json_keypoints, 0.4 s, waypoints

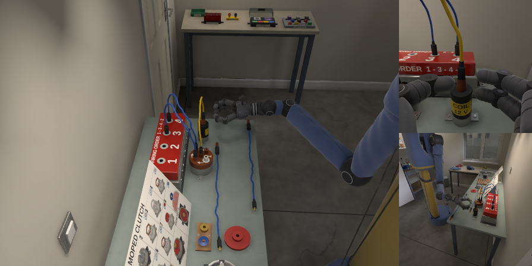R 9 -986 163, 55 -83 -14, -84 -55 -5, 31, tips 0 -27 159, 15 25 160, -15 26 160. Base. Camera 1104 -271 1193, -60 -44 -66, -58 81 -1
{"arm": {"points": [-56.3, -886.9, 179.8, 30.5, -972.2, 164.4, -11.9, -999.8, 161.9], "thumb": [0.0, -27.4, 158.6], "index": [15.2, 25.5, 159.6], "middle": [-15.2, 25.9, 160.0]}, "base": [0.0, 0.0, 0.000]}

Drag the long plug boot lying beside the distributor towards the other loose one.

{"arm": {"points": [-3.8, -851.0, 167.2, 35.3, -966.6, 156.0, -14.5, -971.9, 150.1], "thumb": [0.0, -27.6, 158.4], "index": [15.2, 25.7, 159.5], "middle": [-15.2, 26.0, 159.9]}, "base": [-0.1, 0.0, -0.001]}
